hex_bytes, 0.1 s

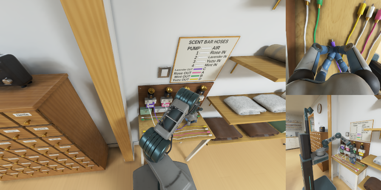R 429 783 516, 19 98 5, -45 13 -88, 7, tips 0 -13 156, 12 0 156, 0 13 153, -1 0 155. Base. Camera 808, 0 66 75, 100 0 0

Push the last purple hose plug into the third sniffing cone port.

800800800800800800FFF8008008008008008008007F07FC80C8007F3800800800
